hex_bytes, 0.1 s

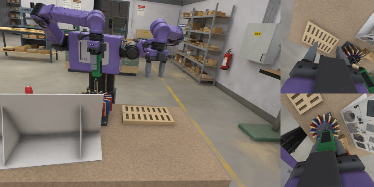R -195 215 879, 2 100 -1, -16 -1 -99, 46. L 92 223 854, 0 100 0, -90 0 -44, 63. Base. Camera 515, 4 36 93, 99 -10 0

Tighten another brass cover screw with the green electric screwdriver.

8038067FE8008008009C5800800800800800800537800800800
